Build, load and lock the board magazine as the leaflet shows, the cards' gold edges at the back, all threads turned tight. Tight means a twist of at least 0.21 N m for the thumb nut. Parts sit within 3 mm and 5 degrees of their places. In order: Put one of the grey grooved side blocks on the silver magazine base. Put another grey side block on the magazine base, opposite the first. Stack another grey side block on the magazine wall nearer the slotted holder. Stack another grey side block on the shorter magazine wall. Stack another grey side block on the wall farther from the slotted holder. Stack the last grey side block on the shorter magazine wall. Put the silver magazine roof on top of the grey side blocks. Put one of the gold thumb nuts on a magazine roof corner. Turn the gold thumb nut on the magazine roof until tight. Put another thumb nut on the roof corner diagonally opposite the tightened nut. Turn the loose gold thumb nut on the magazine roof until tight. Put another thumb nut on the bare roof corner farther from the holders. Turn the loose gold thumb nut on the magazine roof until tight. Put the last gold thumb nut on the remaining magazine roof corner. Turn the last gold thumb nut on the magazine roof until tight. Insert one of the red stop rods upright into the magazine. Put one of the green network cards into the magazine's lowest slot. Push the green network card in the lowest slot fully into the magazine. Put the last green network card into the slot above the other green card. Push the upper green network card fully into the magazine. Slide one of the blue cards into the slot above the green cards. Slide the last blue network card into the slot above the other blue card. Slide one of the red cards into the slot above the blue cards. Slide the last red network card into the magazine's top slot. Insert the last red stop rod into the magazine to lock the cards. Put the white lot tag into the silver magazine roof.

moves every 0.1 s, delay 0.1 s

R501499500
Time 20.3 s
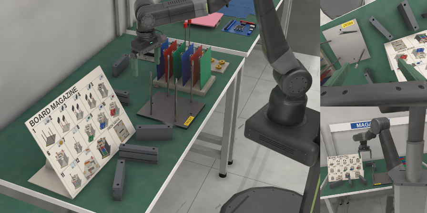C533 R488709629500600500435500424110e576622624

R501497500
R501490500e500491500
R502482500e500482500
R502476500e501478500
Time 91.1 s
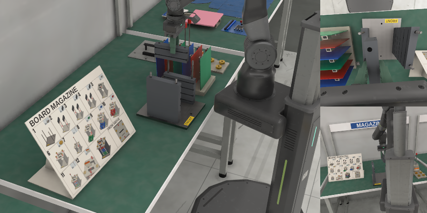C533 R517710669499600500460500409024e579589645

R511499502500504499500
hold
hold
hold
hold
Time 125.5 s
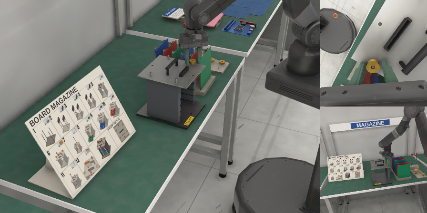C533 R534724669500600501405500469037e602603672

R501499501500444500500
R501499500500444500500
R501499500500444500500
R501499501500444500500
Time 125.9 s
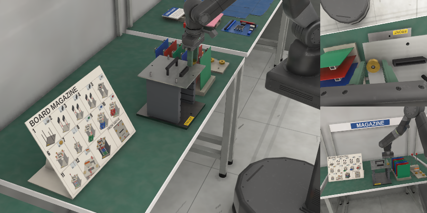C533 R534724669500600501461500408037e602603672

R501500501500444500500
R501500500500444500500
R501500500500444500500
R501499501500444500500
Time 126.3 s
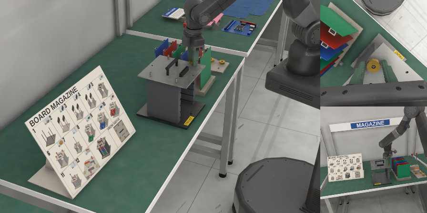C533 R534724669500600500544500410037e602603672

R501499501500444500500
R501499500500444500500
R501500500501445500500
R501500500501445500500
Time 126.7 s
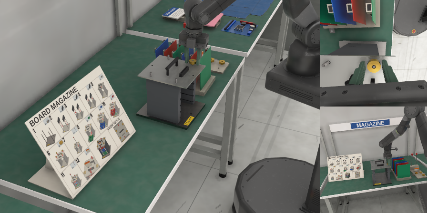C533 R534724669500600500597500475037e602603672

R501499500500444500500
R501499501500444500500
R501499501500444500500
R501500501500444500500
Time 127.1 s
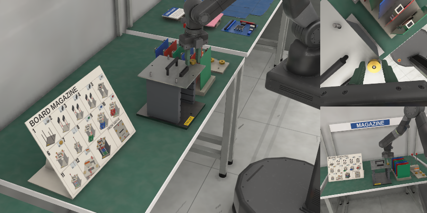C533 R534724669500600500583500556037e602603672

R501500500500444500500
R501499500500448500486
R501499500500468500500
R501499501500493500500
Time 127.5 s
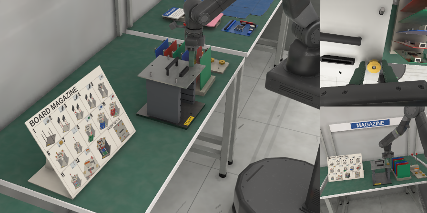C533 R534724669500600500519500598037e602603672

R501499501500523500500
R501499500500547500500
R501499500500557501500
R501499500500559501500
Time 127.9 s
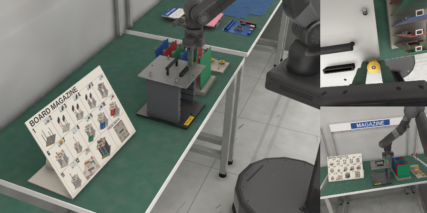C533 R534724669500600500559500581029e602603672

R501499500500559500494
R501499500500559500500
R501499500500559500500
R501499499499559500500
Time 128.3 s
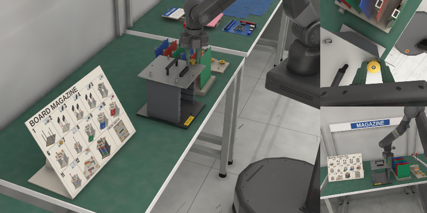C533 R534724669500600501600500504029e602603672

R500499499500558501500
R500499499500558501500
R500499500499559501500
R501499501499559500500
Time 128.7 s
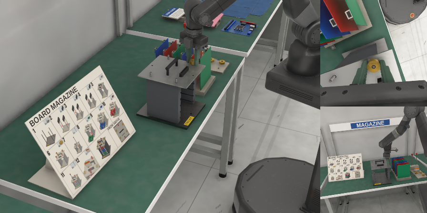C533 R534724669500600501565501424028e602603672

R501499501500559500500
R501499500500559500500
R501499500500559500500
R501499500500559500500
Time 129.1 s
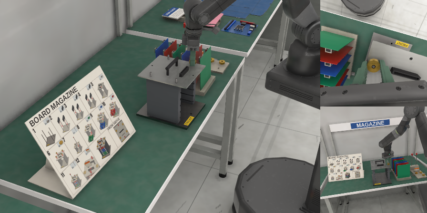C533 R534724669500600501481501402027e602603672

R501499500500559501500
R501499500500559501500
R501499500499558501500
R501499499499558501500
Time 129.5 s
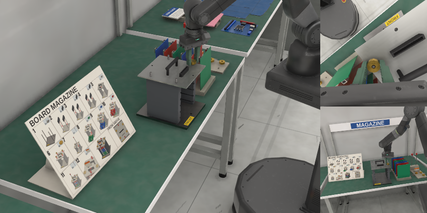C533 R534724669500600501411500454027e602603672

R501499499500559500500
R501499499500555500500
R500499499500534501500
hold
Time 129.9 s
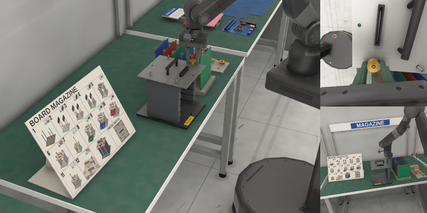C533 R534725669501600500406500533027e602603672

R500499499500502501500
hold
hold
R500499499500499501510
R500499499500495501500
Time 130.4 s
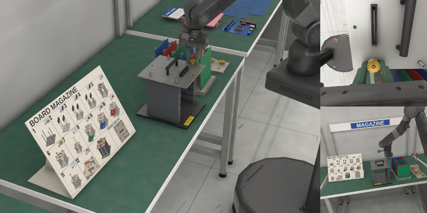C533 R534725669500600501408500538027e602603672

R500499499500475501500
R501499500500455500500
R501499501500446500500
R501499501500444500500
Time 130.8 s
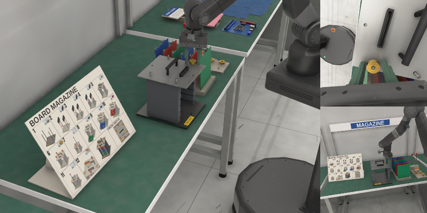C533 R534724669500600501400500503037e602603672

R501499501500444500500
R501499501500444500500
R501500501500444500500
R502500500500444499500
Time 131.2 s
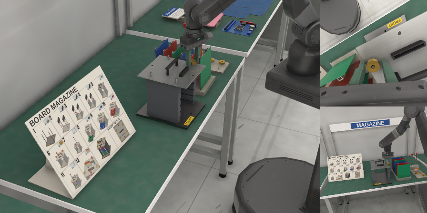C533 R534724669499600500432500426037e602603672

R502499500500444499500
R501499500500444500500
R501499501500444500500
R501499501500444500500
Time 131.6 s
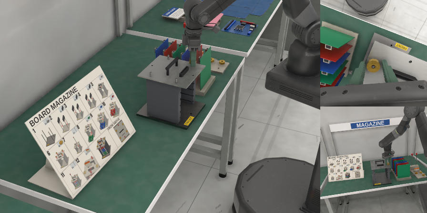C533 R534724669500600500512500401037e602603672

R500500500500444500500
R501500500500444500500
R501499500500444500500
R501499501500445500500
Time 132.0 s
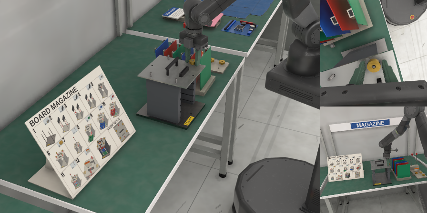C533 R534725669500600500583500444037e602603672

R501499501500445500500
R501499500500444500500
R501499500500444500500
R501500500500444500500
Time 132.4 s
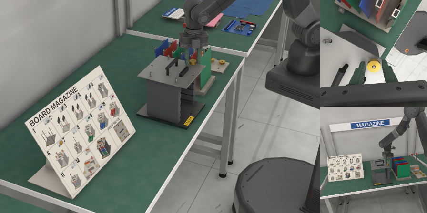C533 R534724669500600500597500525037e602603672

R501500501500444500500
R501499501500448500486
R501499500500468500500
R501499500499493500500
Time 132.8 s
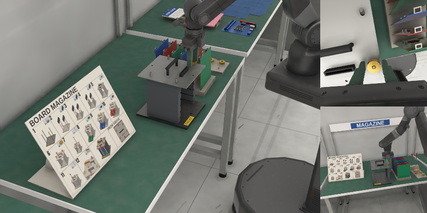C533 R534724669500600501546499589037e602603672

R501499501499523501500
R501499500500547501500
R501499500500557500500
R501499500500559500495
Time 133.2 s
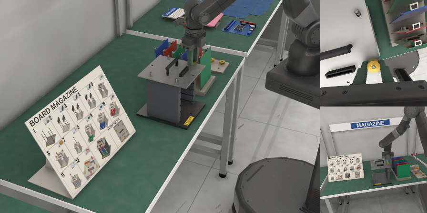C533 R534724669500600500568500573027e602603672

R501499500500559500500
R500499500500559500500
R500499500500559501500
R500499500500559501500
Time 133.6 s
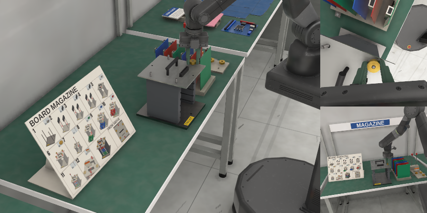C533 R534724669500600500600500492027e602603672

R500499500500559500500
R500499500500559501500
R500499500500559501500
R500499500500559501500
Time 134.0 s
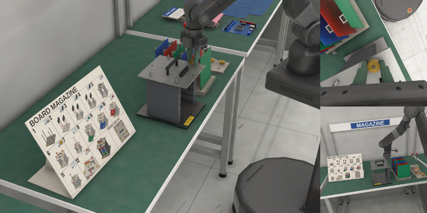C533 R534724669500600500555500417027e602603672

R500499500500558501500
R500499500500558501500
R500499500500559500500
R500499500500559500500
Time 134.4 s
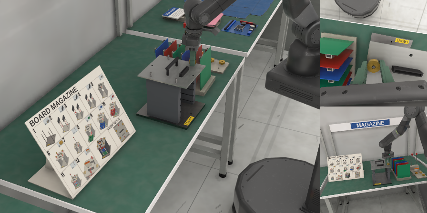C533 R534725669500600500470500405027e602603672

R500499500500559501500
R500499500500559501500
R500499500500559501500
R500499500500559501500
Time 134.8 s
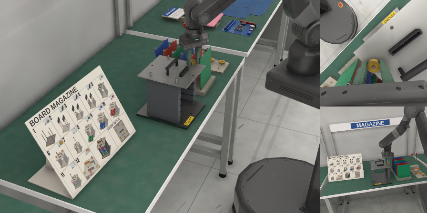C533 R534725669500600500406500465027e602603672

R500498500500559501500
R500498500500554501500
R500498500500534501500
hold
